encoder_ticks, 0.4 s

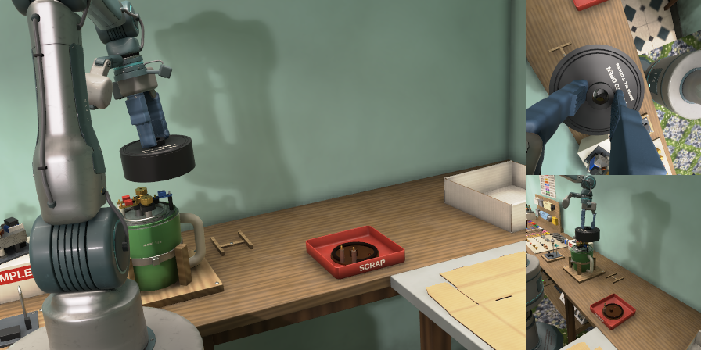R joints -8 8 104 -9 76 -69, 455 19 328, -12 -17 -98, -98 18 9, 41. Torso joints 171. Camera -866 -457 681, 93 17 -31, 15 -98 -10
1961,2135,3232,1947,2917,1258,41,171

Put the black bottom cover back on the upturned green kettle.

1898,2113,3304,1967,2883,1352,31,171
